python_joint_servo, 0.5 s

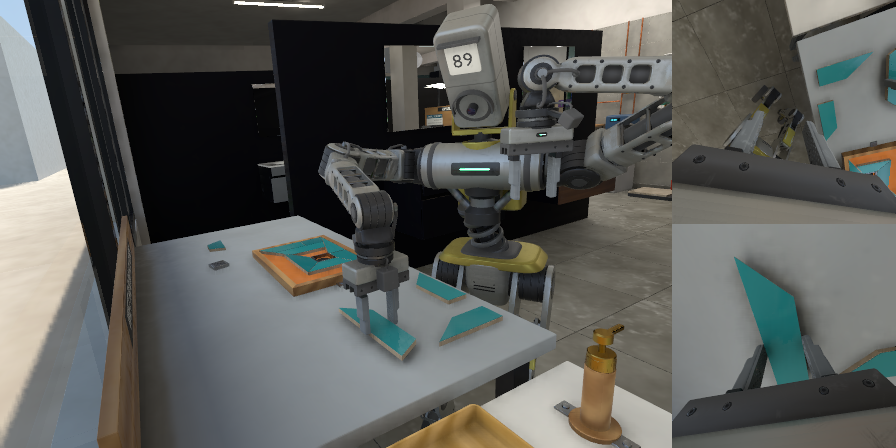R joints 100 8 -112 60 -71 78 -15, 548 -49 27, 0 0 -100, -89 45 0, 50. L joints 134 48 -97 121 128 -97 105, 300 160 225, 0 0 -100, 52 -85 0, 55. Torso joints 368. Base. Camera 1110 275 386, -79 -56 -25, -56 82 -8
right.servo_j([1.753, 0.143, -1.948, 1.048, -1.233, 1.366, -0.267])
right.gripper.move(0.050)
left.servo_j([2.337, 0.836, -1.697, 2.119, 2.242, -1.687, 1.837])
left.gripper.move(0.055)
torso.move(0.368)
base.move(0.000, 0.000, 0.000)

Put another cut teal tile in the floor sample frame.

right.servo_j([1.856, 0.302, -1.908, 1.279, -1.237, 1.419, -0.408])
right.gripper.move(0.040)
